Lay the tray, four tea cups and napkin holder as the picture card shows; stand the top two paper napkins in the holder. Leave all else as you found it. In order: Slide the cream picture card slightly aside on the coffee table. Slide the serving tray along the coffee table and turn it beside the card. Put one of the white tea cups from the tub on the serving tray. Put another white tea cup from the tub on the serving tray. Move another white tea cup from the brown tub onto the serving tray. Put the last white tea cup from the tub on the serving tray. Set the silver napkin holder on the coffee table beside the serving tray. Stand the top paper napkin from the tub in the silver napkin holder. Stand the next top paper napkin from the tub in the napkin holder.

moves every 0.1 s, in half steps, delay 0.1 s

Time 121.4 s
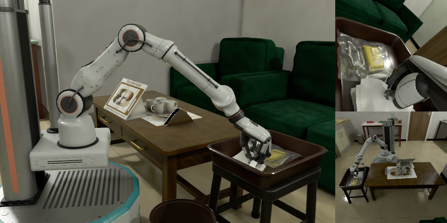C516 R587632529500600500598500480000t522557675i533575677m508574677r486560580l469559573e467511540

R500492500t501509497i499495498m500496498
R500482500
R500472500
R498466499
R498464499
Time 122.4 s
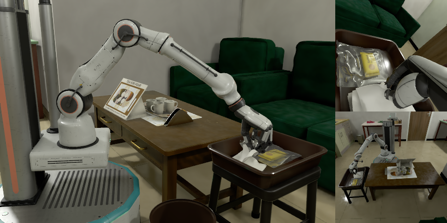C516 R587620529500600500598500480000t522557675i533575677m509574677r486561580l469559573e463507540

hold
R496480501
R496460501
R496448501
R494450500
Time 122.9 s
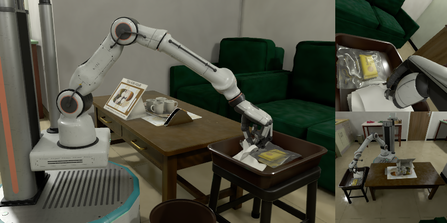C516 R587614529500600500598500480000t522557675i533575677m509574677r486561580l469559573e461506541

R494452500
R496460501
R498476501
hold
hold
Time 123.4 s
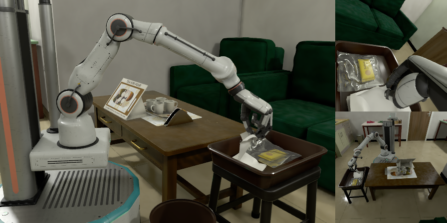C516 R586605530500600500598500480000t522557675i533575677m509574677r486561580l469559573e457502541

hold
hold
hold
R494466500
R487434501
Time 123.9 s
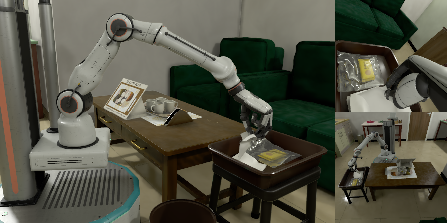C516 R586604530499600500598501480000t522557675i533575677m509574677r486561580l469559573e457502541

R485402502
R480392505
R477382508
R473386515
R461396535500504500500
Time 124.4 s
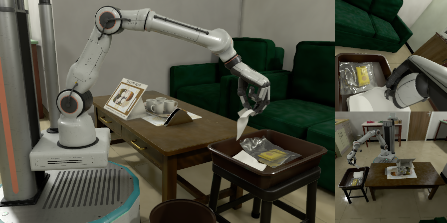C516 R581577531501600500598499479000t522557675i533575677m509574677r486561580l469559573e447496542

R449410556500508500500
R438442580500512500500
R430476597499514498500
R427494606499514498500
R426496608499514498500
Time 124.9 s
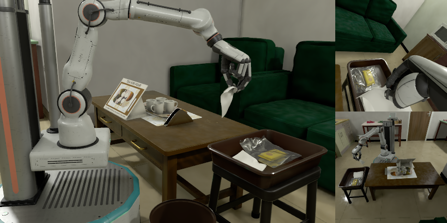C516 R566560550504600499595496470000t522557675i533575677m509574677r486561580l469559573e429489548

R426498608500516500500
R427498606500516500500
R427498604498514499500
R429500605498514499500
R430500603500514500500
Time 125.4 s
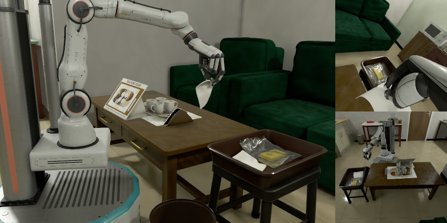C516 R546559578508600496589492456000t522557675i533575677m509574677r486561580l469559573e416487550

R430500603500514500500
R430498603500514500500
R430500603498514499500
R430500601498514499500
R433500598499514502500
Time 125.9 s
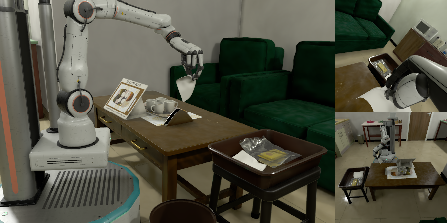C516 R528558606511599493582487444000t522557675i533575677m509574677r486561580l469559573e415487554

R444500582499512502500
R461500558499508502500
R479502531499504502500
R493502510
hold
